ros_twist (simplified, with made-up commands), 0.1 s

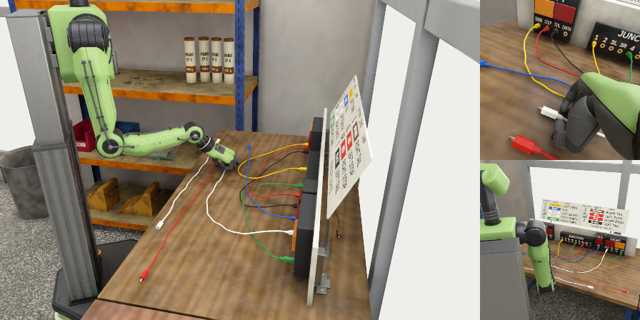R 503 -169 -1, 17 31 -94, 88 -48 0, 7, tips 18 31 106, 18 63 108, 7 44 74, -10 40 66. Base. Camera 135 -1480 697, 28 86 -44, 95 -31 0

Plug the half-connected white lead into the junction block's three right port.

twist: {linear: {x: 0.005, y: 0.001, z: -0.012}, angular: {x: 0.02, y: 0.01, z: 0.02}}
gripper: {position: 0.007}
thumb: {thumb_x: 0.000, thumb_y: 0.000, thumb_z: 0.000}
index: {index_x: 0.000, index_y: 0.000, index_z: 0.000}
middle: {middle_x: 0.000, middle_y: 0.000, middle_z: 0.000}
ring: {ring_x: 0.000, ring_y: 0.000, ring_z: 0.000}
cmd_vel: {linear: {x: 0.000, y: 0.000}, angular: {z: 0.00}}
